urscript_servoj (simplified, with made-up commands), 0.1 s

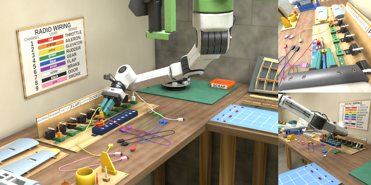R joints 53 61 -97 63 -55 69 -98, 857 38 82, -5 82 -57, 100 6 0, 17. Torso joints 507. Base. Camera -406 1360 756, 59 -74 -31, -79 -61 -3
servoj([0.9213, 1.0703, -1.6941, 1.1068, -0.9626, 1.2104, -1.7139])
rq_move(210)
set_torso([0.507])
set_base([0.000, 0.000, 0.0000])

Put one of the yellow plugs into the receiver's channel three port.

servoj([0.9638, 1.0597, -1.7067, 1.1619, -0.9804, 1.1990, -1.7037])
rq_move(255)
set_base([0.000, 0.000, 0.0002])
